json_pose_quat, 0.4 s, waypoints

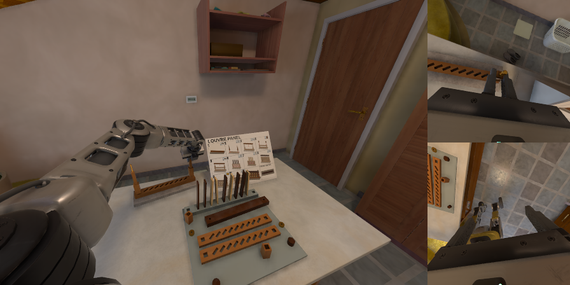R 319 -220 412, 0 0 -100, 0 -100 0, 110. L 559 590 164, 24 52 -82, 91 -42 -1, 12. Base. Head 39 25. Camera 111 57 584, 71 57 -42, 63 -78 0
{"right": {"position": [0.319, -0.220, 0.412], "rotation": [0.001, -1.000, 0.000, -0.001], "gripper": 0.110}, "left": {"position": [0.559, 0.590, 0.164], "rotation": [0.165, -0.805, -0.512, -0.252], "gripper": 0.012}, "base": [0.000, 0.000, 0.000], "head": [0.681, 0.435]}

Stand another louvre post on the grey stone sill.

{"right": {"position": [0.320, -0.220, 0.412], "rotation": [0.001, -1.000, 0.000, 0.000]}, "left": {"position": [0.559, 0.590, 0.149], "rotation": [0.163, -0.804, -0.512, -0.253], "gripper": 0.000}}
